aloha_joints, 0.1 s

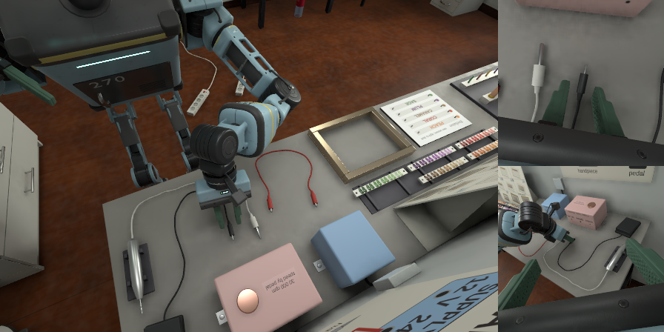R joints 105 46 -23 142 -103 89 43, 432 -144 313, 67 58 -46, 64 -77 -3, 110. L joints 96 26 -56 100 -132 98 48, 609 124 37, 41 -6 -91, -14 -99 0, 30. Torso joints 292. Base. Camera 808 72 595, -48 24 -84, 41 91 2
[1.682, 0.453, -0.975, 1.746, -2.312, 1.709, 0.842, 0.27, 1.824, 0.805, -0.397, 2.481, -1.798, 1.556, 0.754, 1.00, 0.292, 0.000, 0.000, 0.000]

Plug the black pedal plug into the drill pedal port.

[1.665, 0.441, -0.993, 1.702, -2.340, 1.661, 0.826, 0.27, 1.825, 0.805, -0.397, 2.481, -1.798, 1.557, 0.755, 1.00, 0.292, 0.000, 0.000, 0.000]
